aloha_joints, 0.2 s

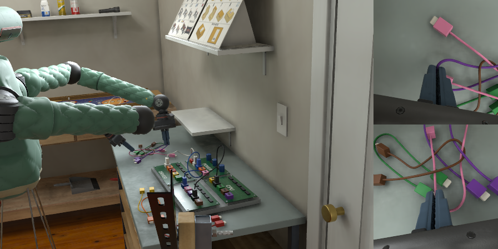R joints 77 -22 -107 82 -142 90 110, 589 478 41, 67 1 -74, 2 -100 0, 2. L joints 89 64 -108 96 -79 63 -61, 769 454 53, 1 -26 -97, -100 -5 0, 3. Torso joints 776. Base. Camera 262 -1561 745, 28 92 -28, 95 -31 -5
[1.547, 1.126, -1.883, 1.668, -1.385, 1.096, -1.064, 0.03, 1.337, -0.382, -1.860, 1.424, -2.472, 1.574, 1.925, 0.02, 0.776, 0.000, 0.000, 0.000]

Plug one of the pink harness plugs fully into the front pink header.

[1.543, 1.126, -1.880, 1.657, -1.381, 1.097, -1.076, 0.00, 1.337, -0.382, -1.860, 1.424, -2.472, 1.574, 1.925, 0.00, 0.776, 0.000, 0.000, 0.000]
